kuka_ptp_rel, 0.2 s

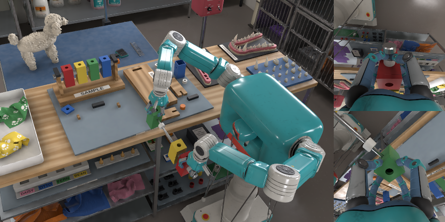R joints 112 62 -85 99 -70 100 -36, 452 -243 218, 1 -19 -98, 9 -98 19, 43, tips 0 -27 122, 27 0 122, 0 29 122, -29 0 122. L joints 112 48 -93 106 -65 61 124, 426 55 131, 2 -26 -97, 64 75 -18, 36, tips 0 10 121, 10 0 123, 0 -40 122, -40 0 122. Torso joints 389. Base. Camera 949 737 1256, -36 -63 -69, -89 44 6

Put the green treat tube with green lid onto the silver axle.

R: PTP_REL {A1 -0.02, A2 -0.80, A3 0.06, A4 -0.20, A5 0.03, A6 -0.15, A7 0.59}
R: GRIP(28.0)
L: GRIP(21.2)
